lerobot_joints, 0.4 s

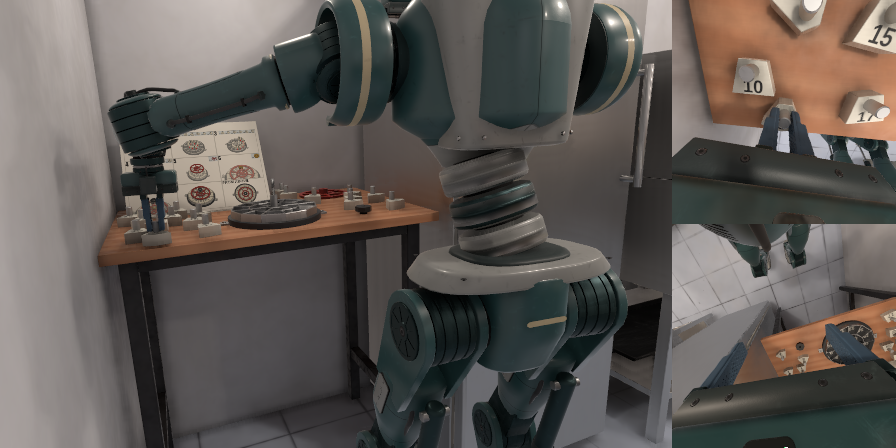R joints 132 16 -85 101 -46 97 -90, 288 1 1263, 0 0 -100, 0 100 0, 110. L joints 44 70 -42 73 -105 89 -4, 441 556 922, 0 1 -100, -1 -100 -1, 15. Torso joints 440. Base. Camera -621 425 1131, 94 -26 -22, -27 -96 -4
{"right_j1.pos": 132.4, "right_j2.pos": 16.0, "right_j3.pos": -84.9, "right_j4.pos": 101.1, "right_j5.pos": -46.4, "right_j6.pos": 96.9, "right_j7.pos": -90.1, "right_grip.pos": 100, "left_j1.pos": 43.6, "left_j2.pos": 69.9, "left_j3.pos": -41.6, "left_j4.pos": 72.5, "left_j5.pos": -105.2, "left_j6.pos": 89.1, "left_j7.pos": -4.4, "left_grip.pos": 13, "t1.pos": 439.8, "forward.pos": 0.0, "left.pos": 0.0, "turn_left.pos": 0.0}

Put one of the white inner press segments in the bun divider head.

{"right_j1.pos": 132.3, "right_j2.pos": 16.0, "right_j3.pos": -84.9, "right_j4.pos": 101.1, "right_j5.pos": -46.5, "right_j6.pos": 96.9, "right_j7.pos": -90.2, "right_grip.pos": 100, "left_j1.pos": 53.0, "left_j2.pos": 65.4, "left_j3.pos": -42.1, "left_j4.pos": 79.0, "left_j5.pos": -107.4, "left_j6.pos": 99.8, "left_j7.pos": -7.9, "left_grip.pos": 8, "t1.pos": 439.8, "forward.pos": 0.0, "left.pos": 0.0, "turn_left.pos": 0.0}
